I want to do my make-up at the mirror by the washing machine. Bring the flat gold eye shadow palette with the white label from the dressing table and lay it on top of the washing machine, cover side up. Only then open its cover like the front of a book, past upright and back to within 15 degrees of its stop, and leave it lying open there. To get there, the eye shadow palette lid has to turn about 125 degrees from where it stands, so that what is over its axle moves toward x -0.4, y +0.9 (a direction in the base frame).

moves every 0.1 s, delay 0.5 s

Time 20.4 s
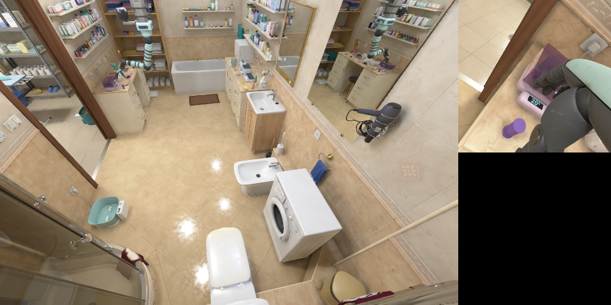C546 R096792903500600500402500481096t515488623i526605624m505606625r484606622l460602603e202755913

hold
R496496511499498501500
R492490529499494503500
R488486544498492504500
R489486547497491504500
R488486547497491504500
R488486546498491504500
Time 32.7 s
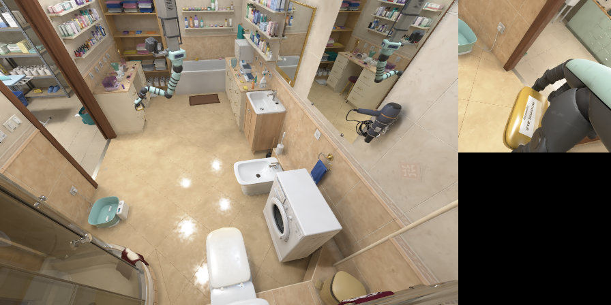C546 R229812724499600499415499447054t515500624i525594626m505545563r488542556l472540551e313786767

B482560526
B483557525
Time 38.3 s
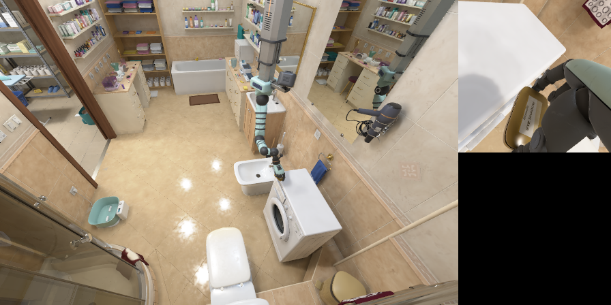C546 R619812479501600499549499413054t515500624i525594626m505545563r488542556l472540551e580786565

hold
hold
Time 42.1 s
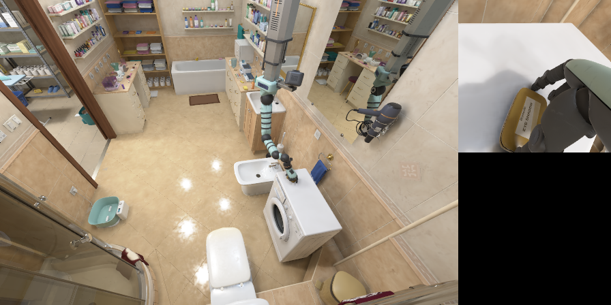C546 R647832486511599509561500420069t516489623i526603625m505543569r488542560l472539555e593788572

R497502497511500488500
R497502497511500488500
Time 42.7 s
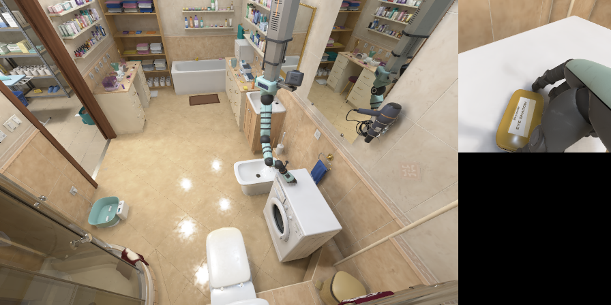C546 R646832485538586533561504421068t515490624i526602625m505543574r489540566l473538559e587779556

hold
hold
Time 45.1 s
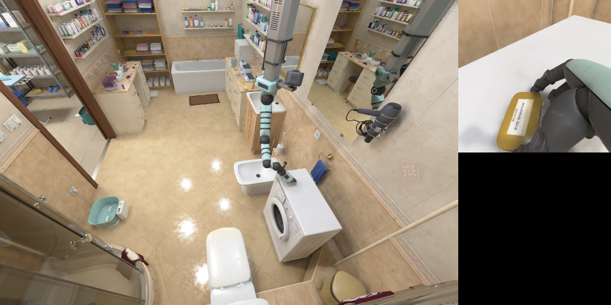C546 R646830485538586534561504421053t514501625i525594626m505543567r489540559l473538554e587779556

hold
R500500499500500500500
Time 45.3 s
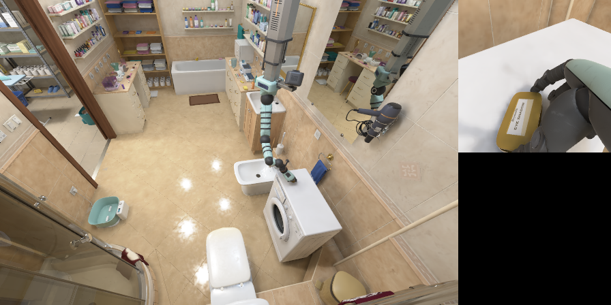C546 R646828486528593525560503420053t515500625i525594626m505543566r489540558l473539553e589782561

R500500500499500501500
R502497502494500506500
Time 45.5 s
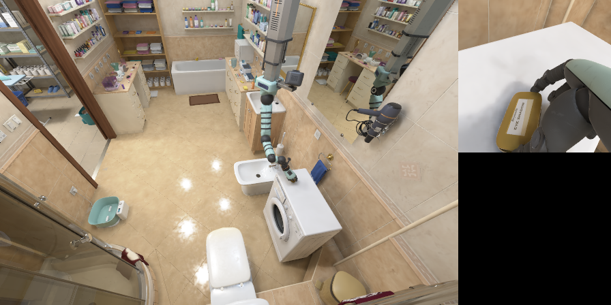C546 R647827486522596519560502420053t515500625i525594626m505543564r488541557l473539552e591784564

R504495504490500511500
R506495505488500512500
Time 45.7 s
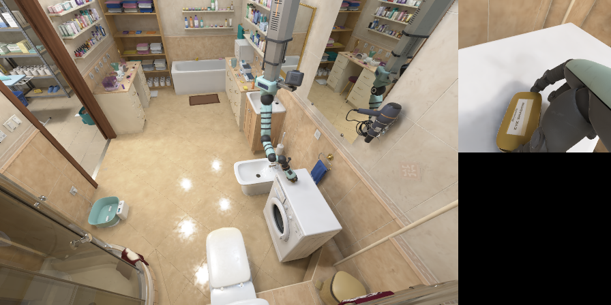C546 R647827486522596519560502420053t515500625i525594626m505544563r488542556l472539551e591784564

R505495504488500512500
R504497505490500511500
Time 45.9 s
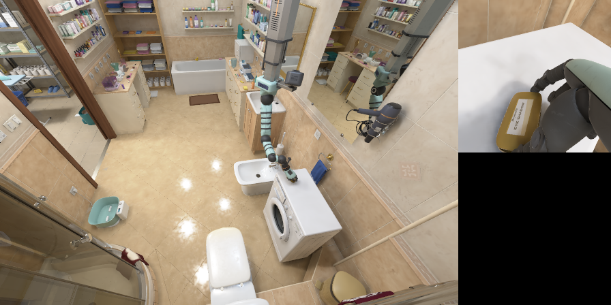C546 R647827486522596518560502420054t515500625i525594626m505544563r488542556l472540551e591784564

R504497504492500509500
R503497503492500507500
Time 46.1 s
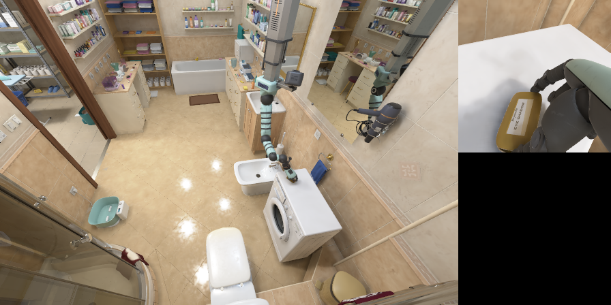C546 R647826487514598511560501420054t515500625i525594626m505544563r488542556l472540551e593786569

R503498502493500507500
R503499503493500507500
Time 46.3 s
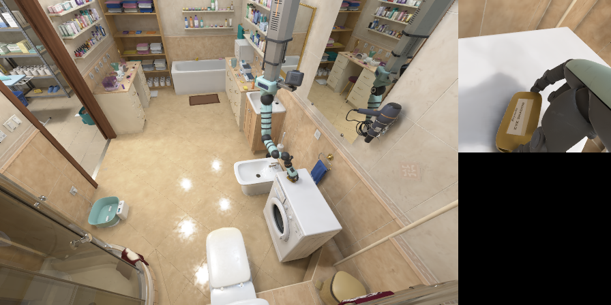C546 R648825487505600502560499420054t515500625i525594626m505544563r488542556l472540551e595789575

R503498502493500507500
R502499503493500508500
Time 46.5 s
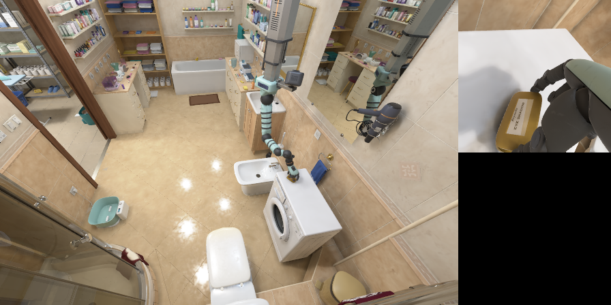C546 R648825488498600497560498420054t515501625i525594626m505544563r488542556l472540551e596791580

R503499503492500509500
R504499503490500510500
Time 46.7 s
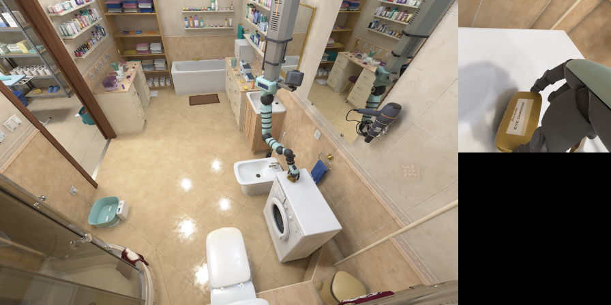C546 R649824488493599492560497420054t515501625i525594626m505544563r488542556l472540551e598792584

R505499504488500512500
R506499505488501513500
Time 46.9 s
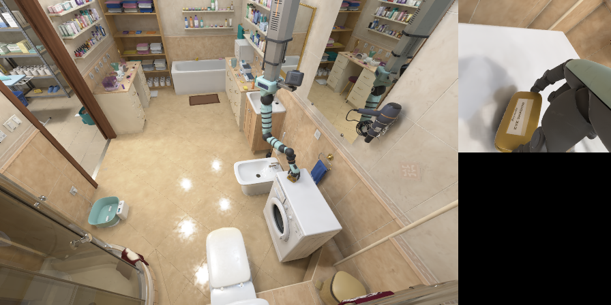C546 R649824489488598487561496420054t515501625i525594626m505544563r488542556l472540551e600793587

R506500506487501514500
R506500505487500515500
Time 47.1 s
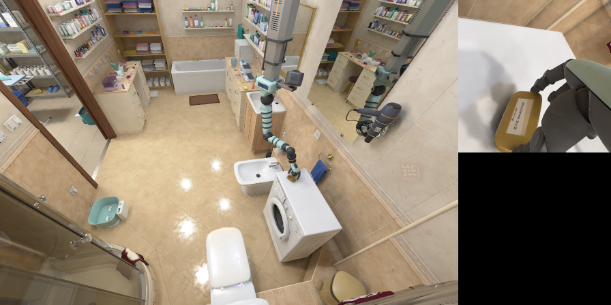C546 R650824489482597481561496421054t515501625i525594626m505544563r488542556l472540551e602793588

R505501506487500514500
R506501505487500514500
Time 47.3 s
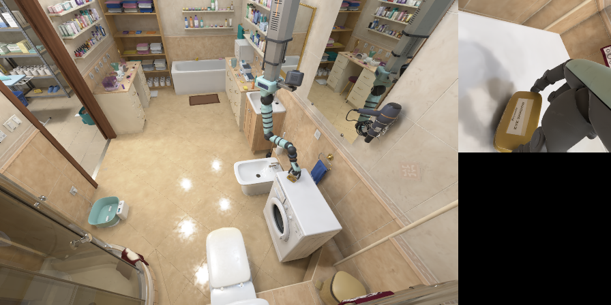C546 R651823490474593473562494421054t515501625i525594626m505544563r488542556l472540551e605792589

R506502506487500514500
R507502505487500513500
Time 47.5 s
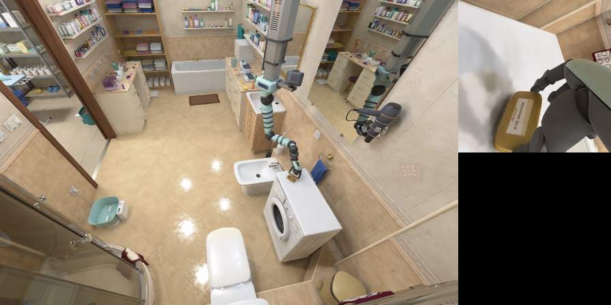C546 R652823491465587464562493422054t515501625i525594626m505544563r488542556l472540551e608792591

R506503505487500513500
R506504505488500513500
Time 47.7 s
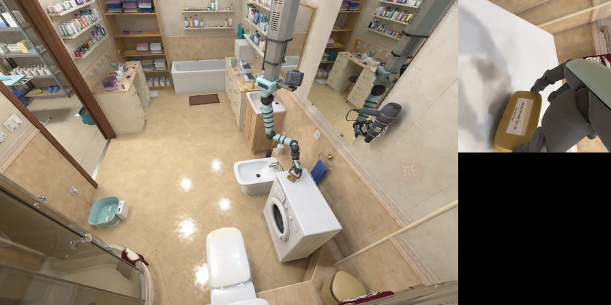C546 R653823492456579456563492422054t515501625i525594626m505544563r488542556l472540551e610792592

R507505506488500513500
R506505506487500514500
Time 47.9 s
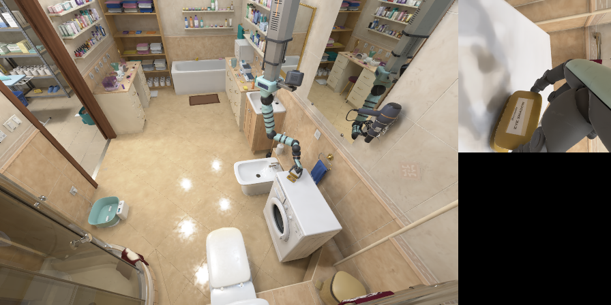C546 R653823493448569449564491423054t515501625i525594626m505544563r488542556l472540551e612792594

R505506505487500514500
R505507504487501513500
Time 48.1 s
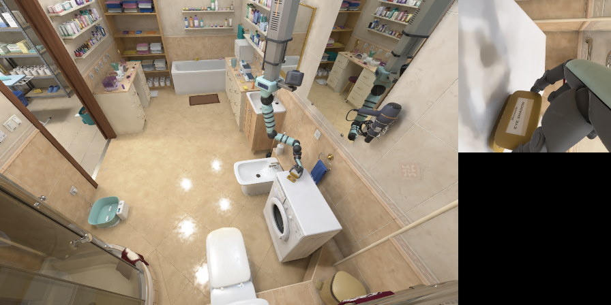C546 R654823494442558443564490424054t515500625i525594626m505544563r488542556l472540551e614791595

R505506504488500512500
R503503502493500508500
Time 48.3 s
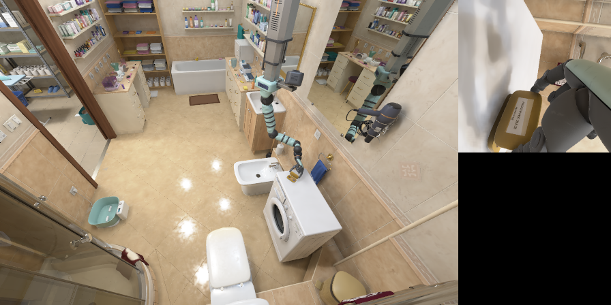C546 R656824495437547438565490425054t515501625i525594626m505544563r488542556l472540551e616791595

R500502501
hold
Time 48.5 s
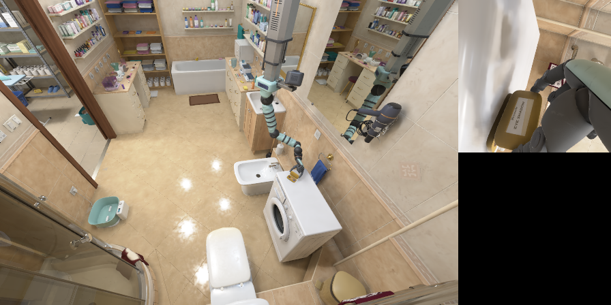C546 R657824496432533434567489426054t515500625i525594626m505544563r488542556l472540551e620789595

hold
hold
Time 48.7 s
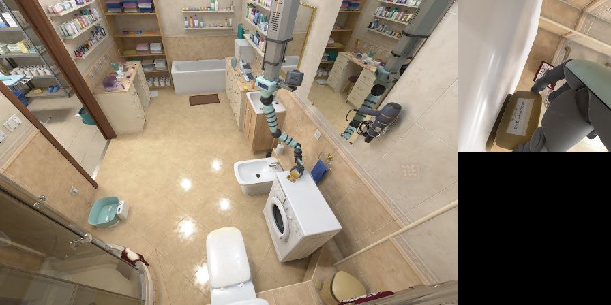C546 R658825496430520432567489427054t515501625i525594626m505544563r488542556l472540551e625787594

R500500500499500501500t502508501i499492501r500501500
R500501500t501502500i500498500r500501500
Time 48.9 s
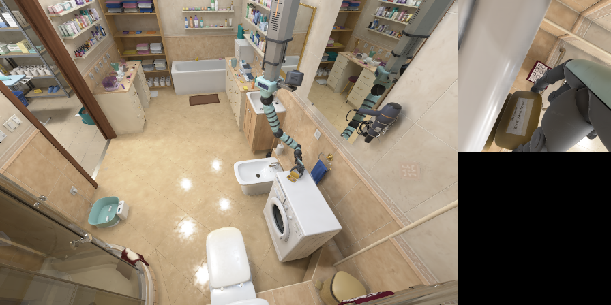C546 R658825497429517432568489427054t515500625i525594626m505544563r488542556l472540551e627786594

Rt500499500i500501500r500499500
Rr500499500
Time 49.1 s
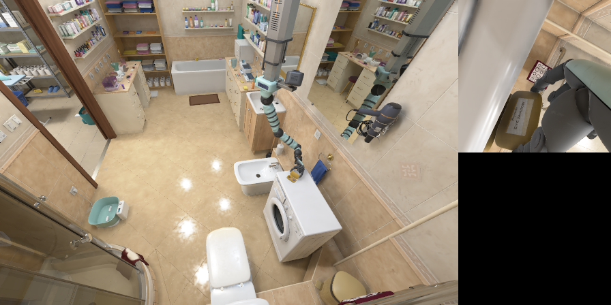C546 R658825497429517432567489427054t515501625i525594626m505544563r488542556l472540551e627786594

Rt500499500i500501500
R500498500i500501500
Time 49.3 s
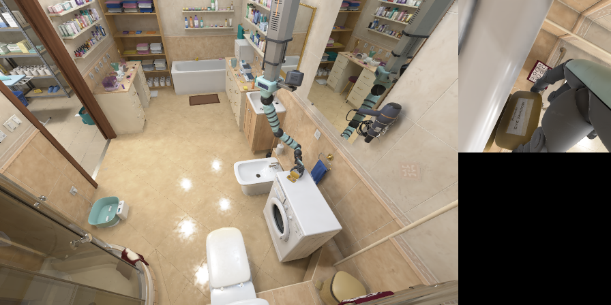C546 R658825497429516432568489427054t515500625i525594626m505544563r488542556l472540551e627786594

R500486500501500499500t500497500i500503500
R499473500502500498500t500492499i501507499m500499504r500499503l500499503
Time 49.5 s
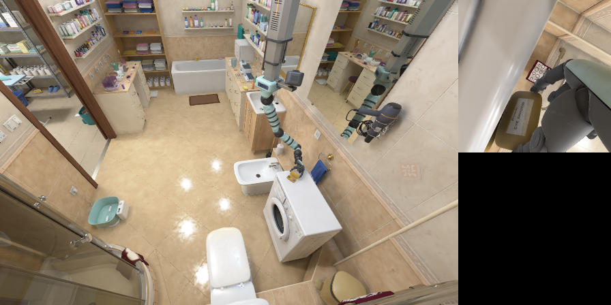C546 R658825497429516432568489427055t515499625i525595626m505544563r488543556l472540551e628785593

R498468499504500496500t501491499i501507499m500499506r500499505l500499504
R499473499507500492500t501493499m500500506r500498506l500499505
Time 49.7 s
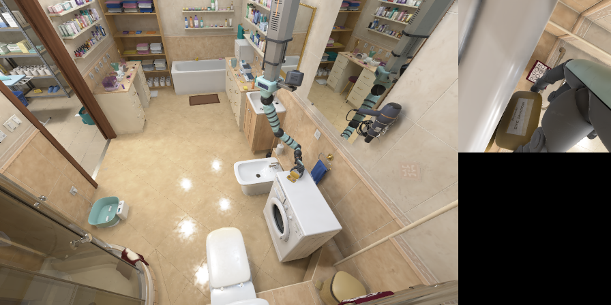C546 R658825497429516432568489427056t515499625i525596626m505544563r488542556l472540551e628785593

R500479499510500489500m500500506r500499506l500499505
R499482499511500488500i500501500m500500506r500500505
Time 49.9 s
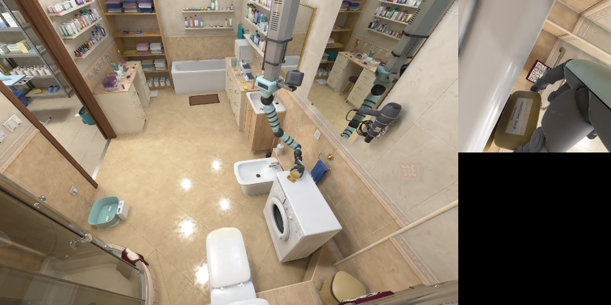C546 R658823497429517432567489427058t515498625i525597626m505544563r488542556l472540551e626786594

R499482499512500488500t500499500l500499503
R499483499512500487500
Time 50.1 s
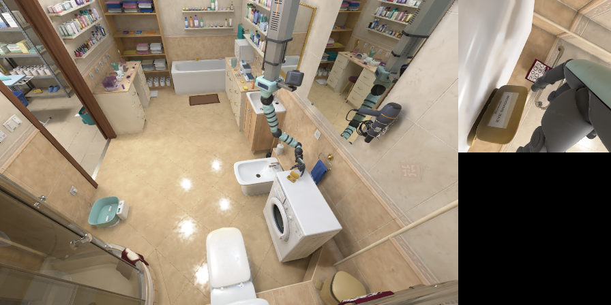C546 R658816497429521432567489427066t515491624i526602625m505543566r488541559l473539554e622788596

R499484498511500488500r500500501
R499490499507500493500
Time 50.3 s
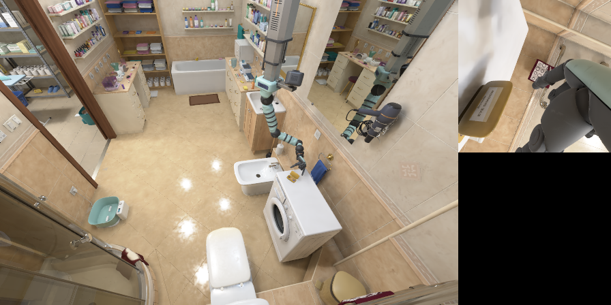C546 R658812497432532434566489426070t515489623i526604625m505544569r489540562l473538557e620789596

hold
hold
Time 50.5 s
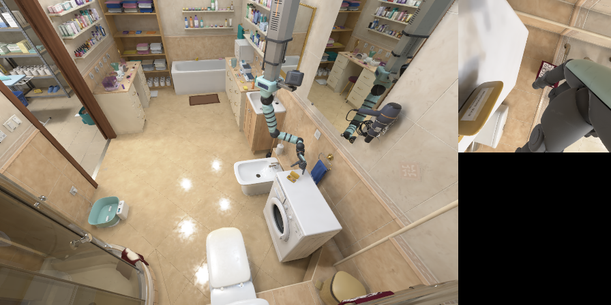C546 R657808496435544438565490425070t515488623i526604625m505543573r489540565l473538559e619790595

hold
hold
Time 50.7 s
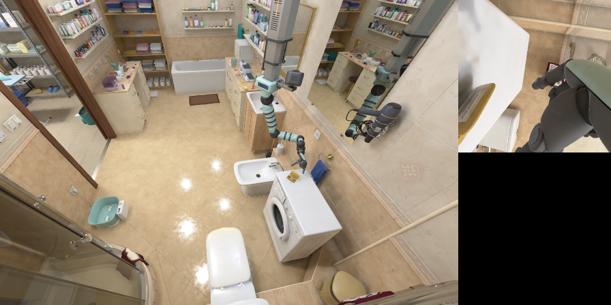C546 R657805496440555442565490424071t515488623i526604625m505543574r489540566l473537560e619789594

hold
hold
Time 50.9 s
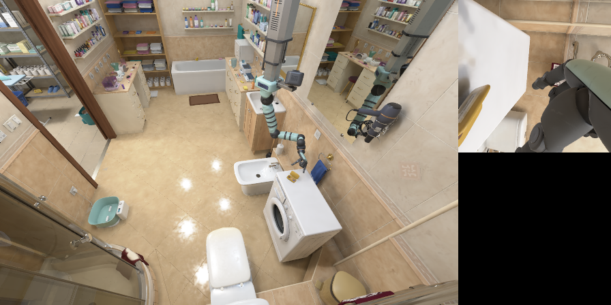C546 R657805496441557443564491424071t515488623i526604625m505543574r489540566l473537560e619789594

hold
hold
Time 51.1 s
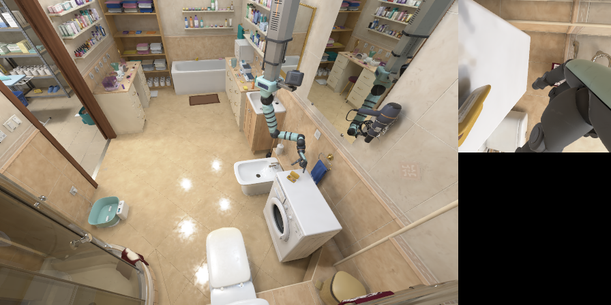C546 R657805496441557443564491424071t515488623i526604625m505543574r489540566l473537560e619789594

hold
hold
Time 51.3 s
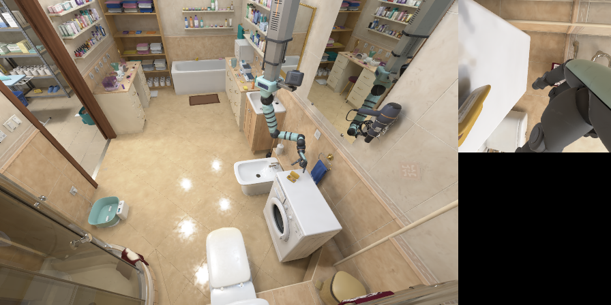C546 R657805496441557443564491424071t515488623i526604625m505543574r489540566l473537560e619789594

hold
hold
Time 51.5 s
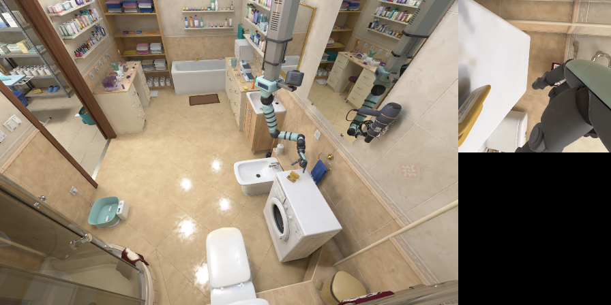C546 R657805496441557443564491424071t515488623i526604625m505543574r489540566l473537560e619789594

hold
hold
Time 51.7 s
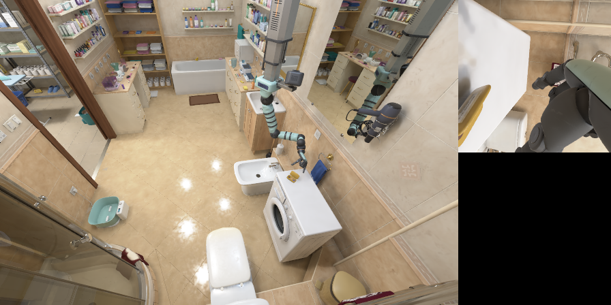C546 R657805496441557443564491424071t515488623i526604625m505543574r489540566l473537560e619789594

hold
hold
